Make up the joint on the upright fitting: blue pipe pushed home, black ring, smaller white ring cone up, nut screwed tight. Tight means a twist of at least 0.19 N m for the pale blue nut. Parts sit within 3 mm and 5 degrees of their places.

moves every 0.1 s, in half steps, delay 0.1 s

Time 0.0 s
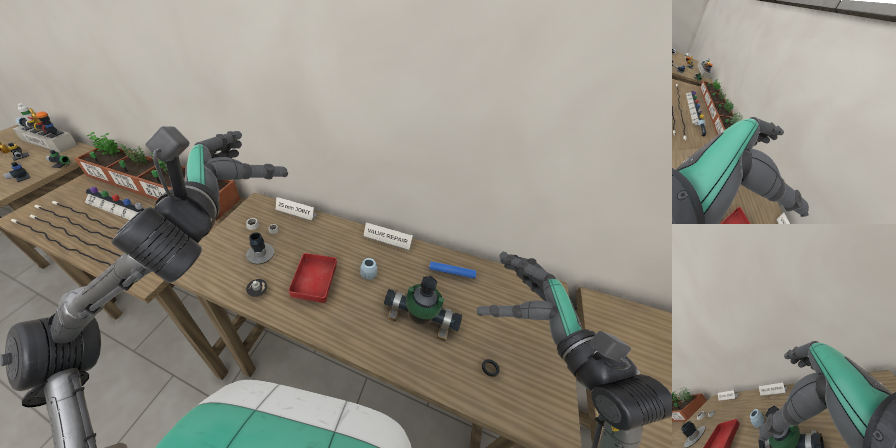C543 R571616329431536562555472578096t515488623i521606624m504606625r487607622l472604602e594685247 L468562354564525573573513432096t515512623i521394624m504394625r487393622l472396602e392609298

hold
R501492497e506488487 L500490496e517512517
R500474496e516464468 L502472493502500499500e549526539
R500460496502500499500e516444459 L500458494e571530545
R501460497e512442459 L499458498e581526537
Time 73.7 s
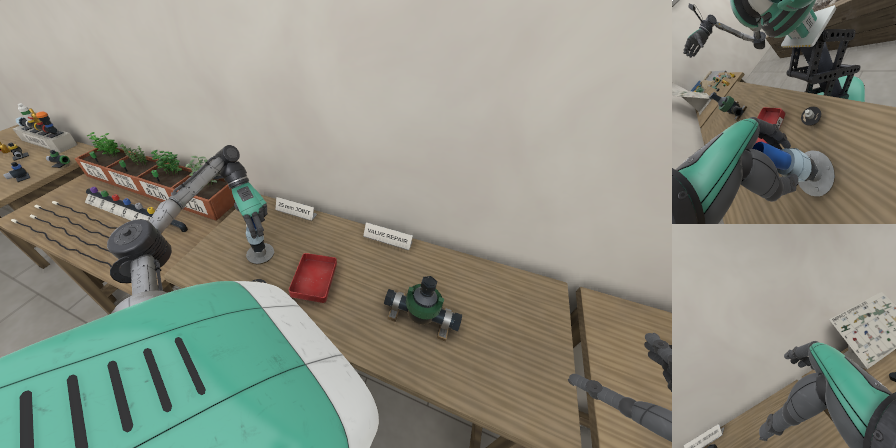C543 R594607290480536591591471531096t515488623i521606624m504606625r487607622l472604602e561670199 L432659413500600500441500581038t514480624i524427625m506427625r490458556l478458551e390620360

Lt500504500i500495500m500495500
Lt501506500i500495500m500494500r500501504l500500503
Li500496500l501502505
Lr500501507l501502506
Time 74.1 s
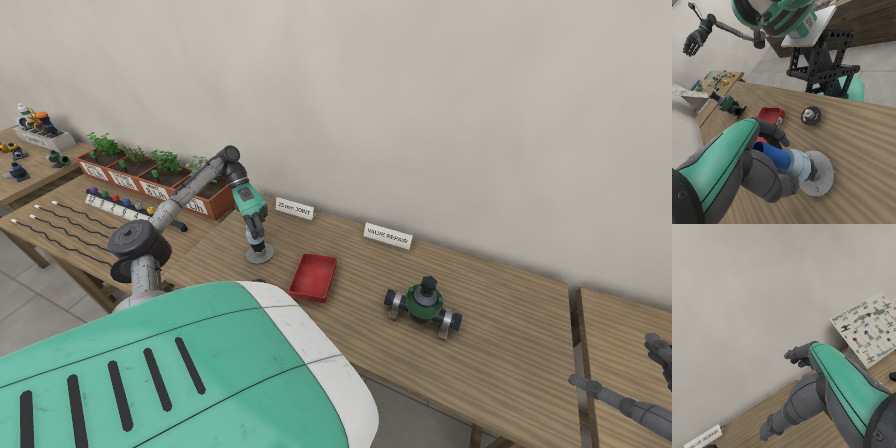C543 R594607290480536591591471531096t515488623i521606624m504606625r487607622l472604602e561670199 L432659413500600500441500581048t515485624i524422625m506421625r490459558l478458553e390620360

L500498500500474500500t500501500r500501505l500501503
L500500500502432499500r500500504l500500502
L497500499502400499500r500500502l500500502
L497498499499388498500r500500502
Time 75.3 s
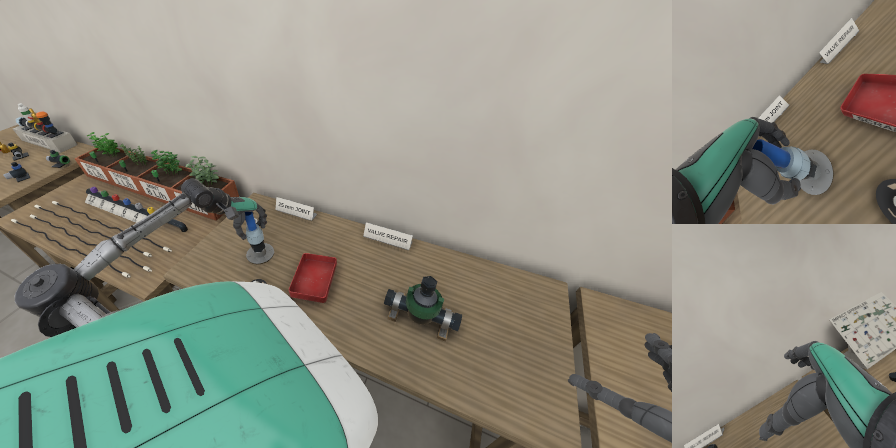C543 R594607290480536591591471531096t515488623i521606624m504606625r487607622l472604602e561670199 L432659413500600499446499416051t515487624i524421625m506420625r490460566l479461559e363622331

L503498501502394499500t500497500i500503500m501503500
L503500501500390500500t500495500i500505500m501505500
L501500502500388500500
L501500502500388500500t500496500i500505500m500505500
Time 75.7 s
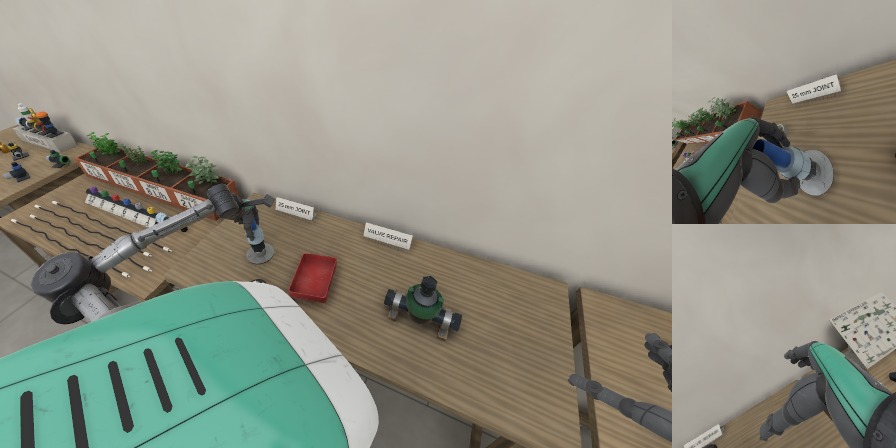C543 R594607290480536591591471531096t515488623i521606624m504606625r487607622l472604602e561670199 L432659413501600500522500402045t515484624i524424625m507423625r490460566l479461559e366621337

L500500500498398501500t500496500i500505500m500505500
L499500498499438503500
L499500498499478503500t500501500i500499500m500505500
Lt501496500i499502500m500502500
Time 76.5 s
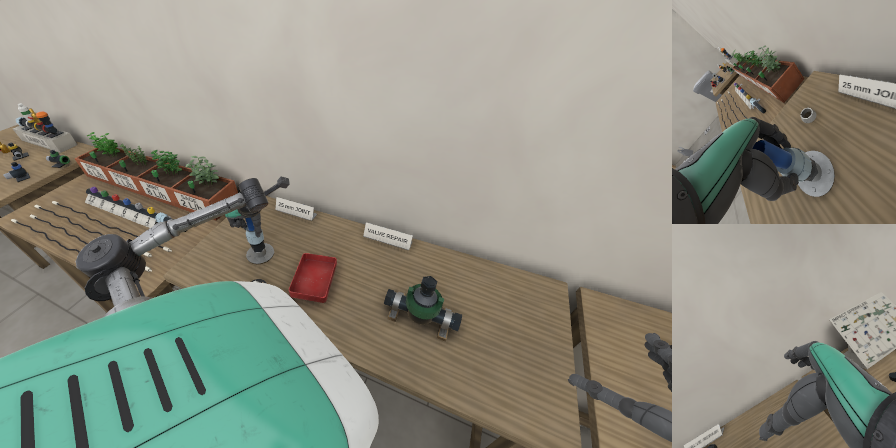C543 R594607290480536591591471531096t515488623i521606624m504606625r487607622l472604602e561670199 L432659413500600500571501430035t515479624i524428625m506429624r490460564l479461558e378622351

L500500500500590500500r500500497l501500498
L499500498500608500500t501486497l500500498e437498426
L499502498500610500500t501483496i500510498m500508497r500500497l500500498
L502502499500610500500t500482496i499511498m500509497l500500498e458504437
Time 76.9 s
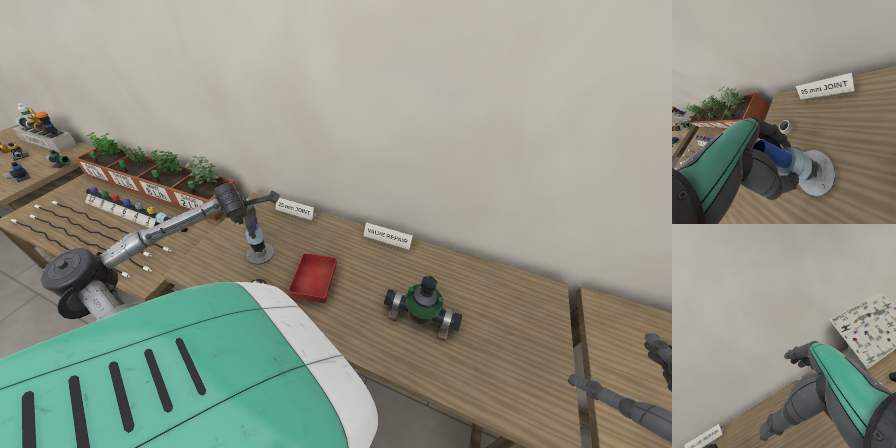C543 R594607290480536591591471531096t515488623i521606624m504606625r487607622l472604602e562671199 L432659413499600500515500401035t516478624i523428626m506429625r490460561l479460555e369621341

L501502497500610500500t500482495i499512497r500500497l500500498
L501502497499608498500m500510497l500499498
L499502498499604498500t502482496r500499498l500499498
L499502498500602500500
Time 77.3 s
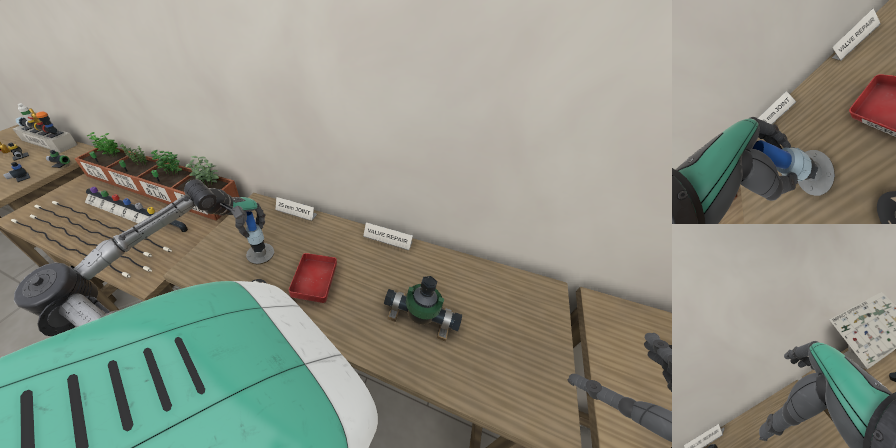C543 R594607290480536591591471531096t515488623i521606624m504606625r487607622l472604602e561671199 L432659413499600500440500420035t514478624i524428625m506428625r491460558l479460553e363622331

L501502497500604500500
L499502498498608501500r499499499l500499499
L499502498498610501500
L499502498500610500500
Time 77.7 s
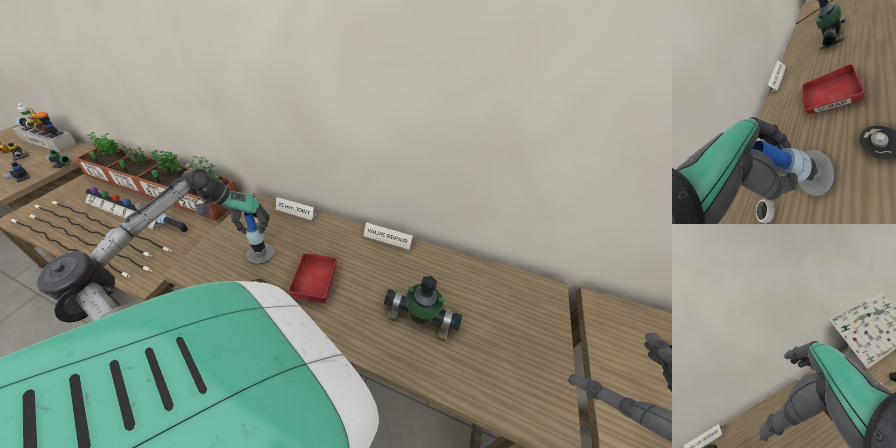C543 R594607290480536591591471531096t515488623i521606624m504606625r487607622l472604602e562671199 L432659413500600500401500486035t514478624i524429625m506429625r490459557l478459551e367622339

L499502498500610500500r500498499
L499502498501612502500e581492576
L499502498501608502500t503484496i499509498m500508497
L499502498501574502500t501493499i500503499m500503499r500501500
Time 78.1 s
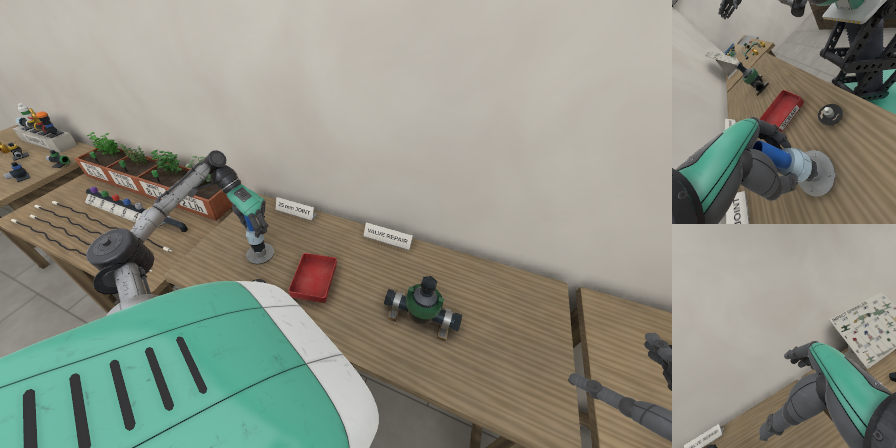C543 R594607290480536591591471531096t515488623i521606624m504606625r487607622l472604602e562671199 L433659413501600500422501563035t514479624i524429625m506429625r490457556l478458551e382621354

L499502498499532503500t499500500i500499500m500499500
Lt499500500i500498500m500498500
Lt499501500i500498500m500497500
Lt500501500i500497500m500497500
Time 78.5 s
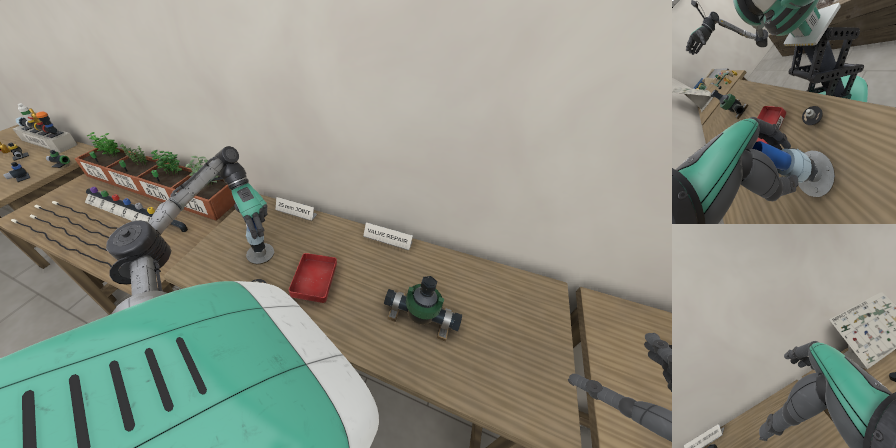C543 R594607290480536591591471531096t515488623i521606624m504606625r487607622l472604602e562671199 L432659413500600500439501579038t513481624i524428625m506428625r490458556l478458551e390621360

Lt501504500i500495500m500495500r500500501l500500501
Lt501506499i500494500m500494500r500501504l500500503
Lt501505500l500501503
Lt501502500r500501507l501502506
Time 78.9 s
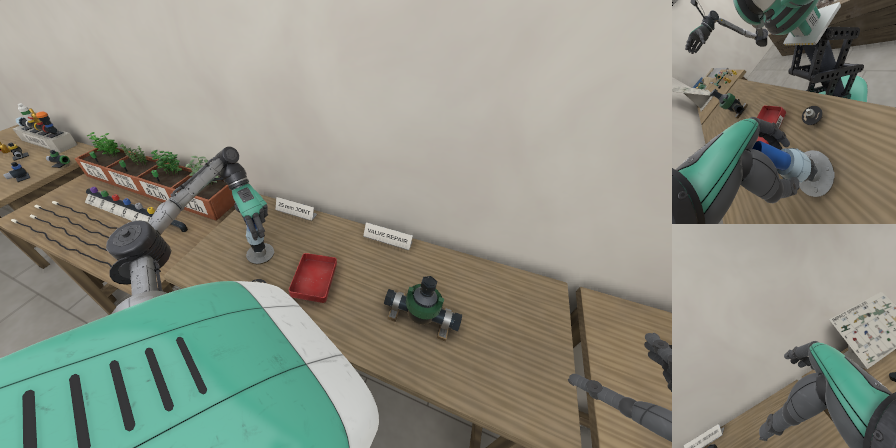C543 R594607290480536591591471531096t515488623i521606624m504606625r487607622l472604602e562671199 L432660413500600500439500579048t514486624i524422625m506422625r490459558l478459553e390621360

L500498500500472500500l500501503
L500498500500428500500l500500503
L497500499502400499500r500500502l500500502
L497498499501392497500r500500502
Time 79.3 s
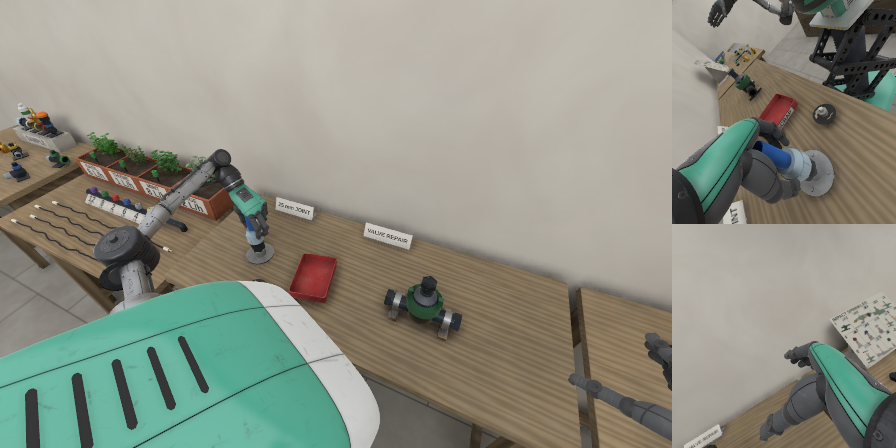C543 R594607290480536591591471531096t515488623i521606624m504606625r487607622l472604602e562671199 L433660413499600500416499554051t515487624i524421625m506421625r490459564l478460557e384621356

L499498498499390498500
L500498500499390498500l500500501
L502498499501390497500e447508430
L502498499501392497500
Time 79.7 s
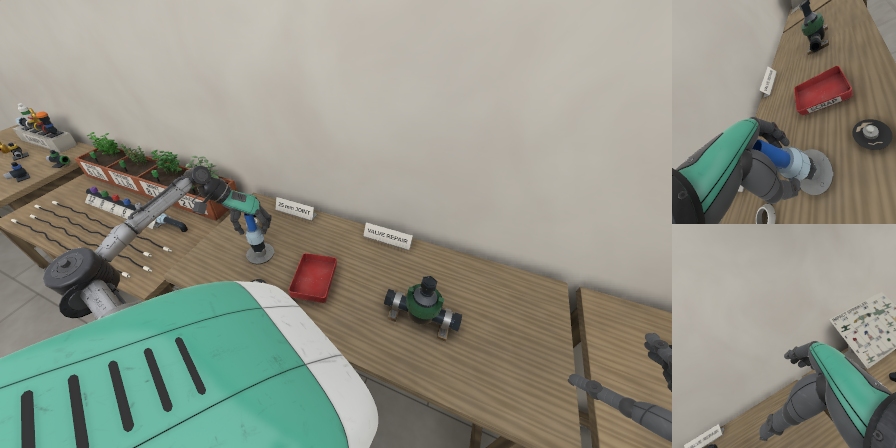C543 R594607290480536591591471531096t515488623i521606624m504606625r487607622l472604602e562671199 L432660413499600499403499477051t515487624i524421625m506421625r490460566l478460559e369622341

L500498500502396499500l501501501
L500498500502396499500e482498470
L501500497501396497500
L502498499501396497500
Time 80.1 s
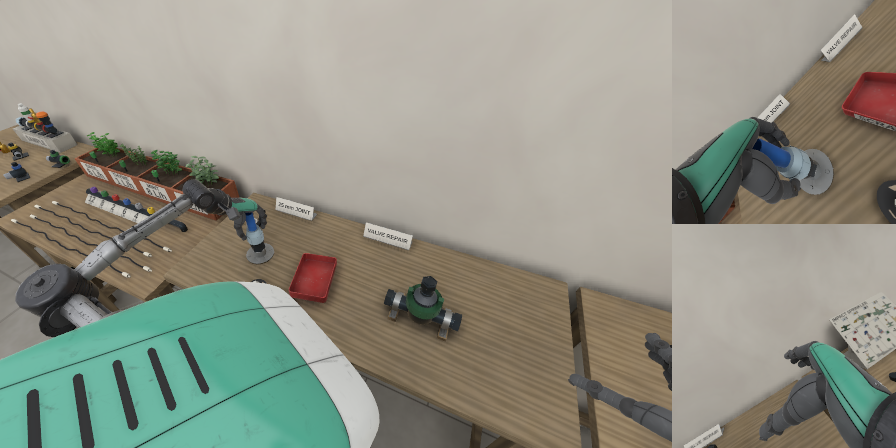C543 R594607290480536591591471531096t515488623i521606624m504606625r487607622l472604602e562671199 L432660413500600500447500415051t515487624i524421625m506421625r490460566l479461560e363622331

L500502500500396500500t500495500i500504500m500504500
L503500503500392500500i500505500
L503500501498390501500t500495500m500504500
L500500500498390501500t500496500i500504500m500504500
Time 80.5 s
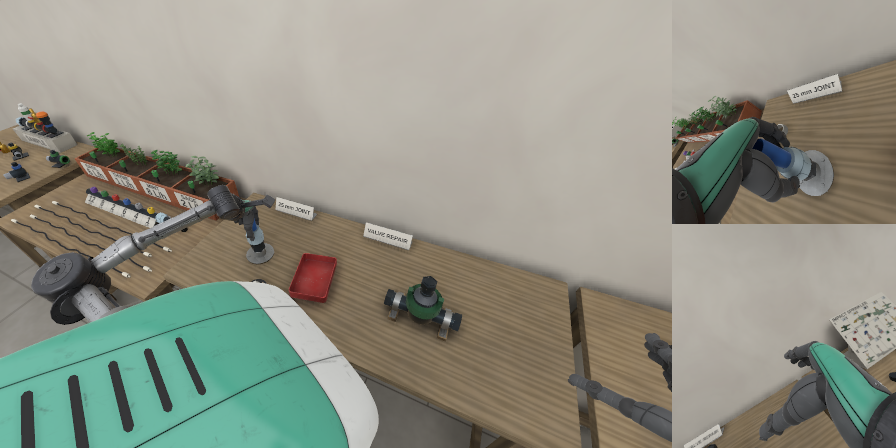C543 R594607290480536591591471531096t515488623i521606624m504606625r487607622l472604602e561671199 L433660413501600500523500403043t515483624i524424625m506424625r490460566l479461560e366621337

L500498500498406501500t500496500i500504500m500504500
L500500500499448503500t500496500i500504500m500504500
Lt500501500i500499500m500504500
Lt501495500i500501500m500502500
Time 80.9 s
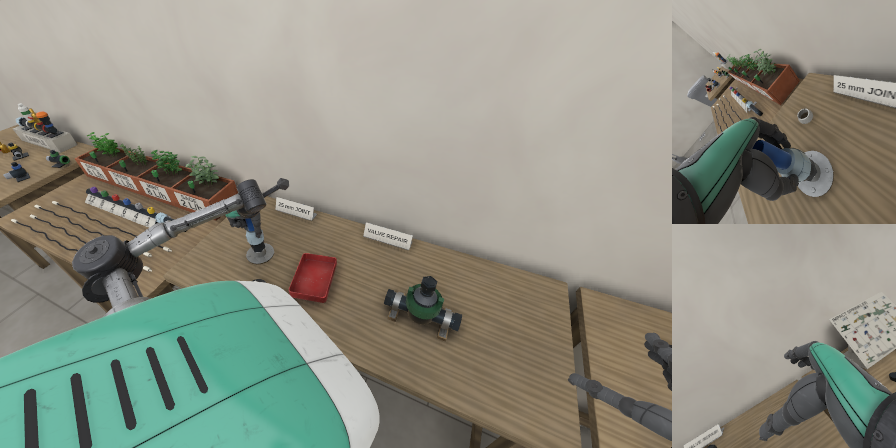C543 R594607290480536591591471531096t515488623i521606624m504606625r487607622l472604602e562671199 L433659413500600501569500427038t514481624i524428625m506427625r490460566l479461560e377622350

Lt502487497i499505499m500505498r500500497l500500498
Lt502481496i499508499m500507498
L500502500498516501500t501486497i499506499m500505498r500500497l501500497
L500502500500556500500t501486497i499507499m500507498r500500497l501499497
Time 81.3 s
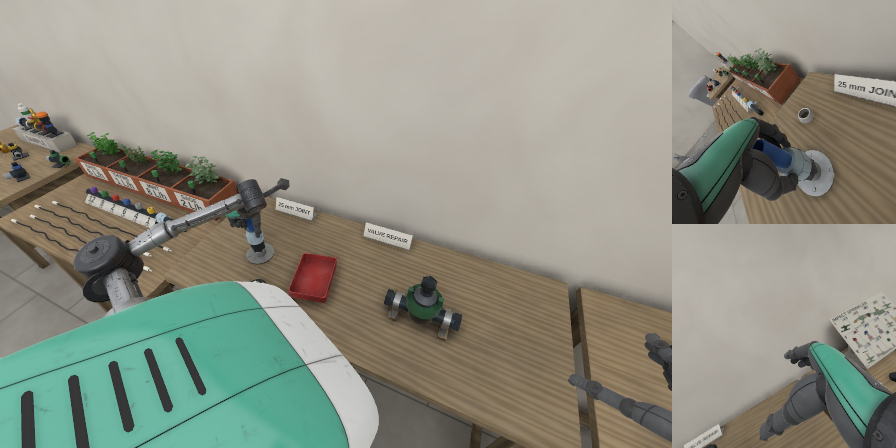C543 R594607290480536591591471531096t515488623i521606624m504606625r487607622l472604602e561671199 L433659413500600500568500427036t515479624i524428625m506428625r490460564l479461558e377622350

L500502500500592500500t501484497i499509499m500508498r500500497
L499502498500606500500t501482496i499509498m500509498r500500497l500500498e440500429
L500502500500608500500t501480496i499511498r500500497l500500498
L502502499500608500500m500510497l500500498
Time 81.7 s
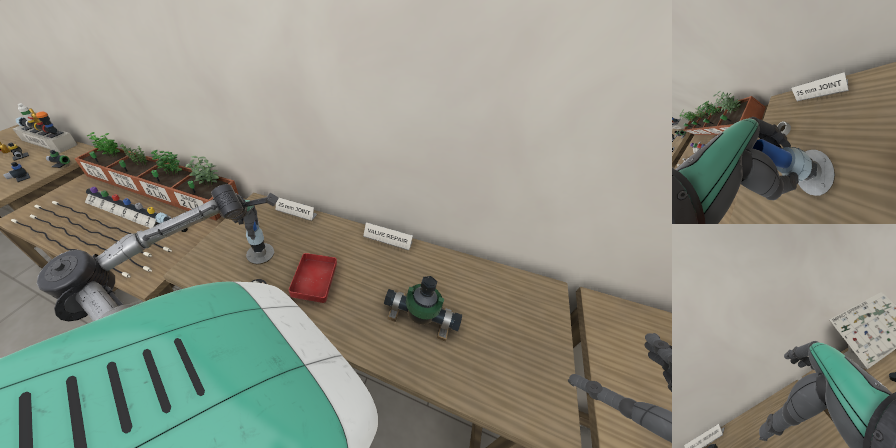C543 R594607290480536591591471531096t515488623i521606624m504606625r487607622l472604602e561671199 L432660413499600500509500400035t515478624i523428625m506428625r490460560l479461555e368621339

L501502497500608500500t501481495r500499497l500499498
L499504498499606498500l500499498
L500504500499606498500
L502504499500606500500
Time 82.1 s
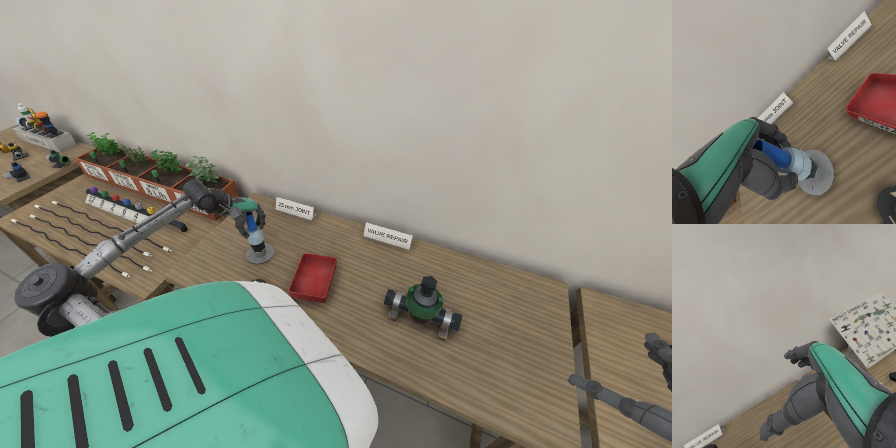C543 R594607290480536591591471531096t515488623i521606624m504606625r487607622l472604602e561671199 L432660413499600500436499423035t515478624i523428625m506428625r490459557l479460552e362622331

L502504499500608500500r499499499l500499499
L501502497500610500500
L501502497498610501500
L501504497498608501500
